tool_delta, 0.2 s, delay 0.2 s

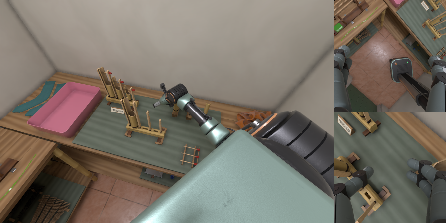R -34 656 588, -34 80 50, 83 0 56, 55, tips 0 -37 145, 12 36 147, -12 35 147. L -519 157 -55, -9 90 43, 87 -14 47, 126, tips 0 75 145, 12 -74 147, -12 -74 147. Base. Head -38 52. Camera 877, 0 78 62, 100 0 0

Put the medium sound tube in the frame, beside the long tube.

R461575514463509545501t500500500i500500500m500501500 L500500500 B500500500
